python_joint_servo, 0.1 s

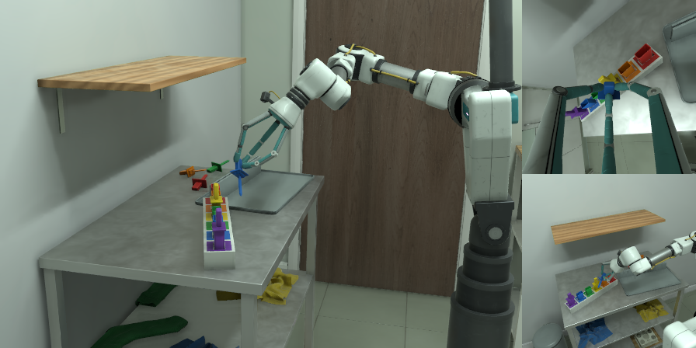R joints 111 27 -100 122 57 -67 -110, 645 96 184, 60 30 -74, -59 -46 -66, 17, tips 0 -17 199, 15 9 200, -9 5 197. Torso joints 261. Base. Camera 292 1532 567, 20 -94 -27, -98 -21 1
arm.servo_j([1.937, 0.473, -1.746, 2.125, 0.997, -1.175, -1.925])
arm.gripper.move(0.017)
arm.move_thumb(0.000, -0.017, 0.199)
arm.move_index(0.015, 0.009, 0.200)
arm.move_middle(-0.009, 0.005, 0.197)
torso.move(0.261)
base.move(0.000, 0.000, 0.000)

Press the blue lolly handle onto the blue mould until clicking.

arm.servo_j([2.030, 0.211, -1.821, 1.988, 0.973, -1.211, -2.139])
arm.gripper.move(0.003)
arm.move_thumb(0.000, -0.011, 0.198)
arm.move_index(0.009, 0.001, 0.198)
torso.move(0.260)
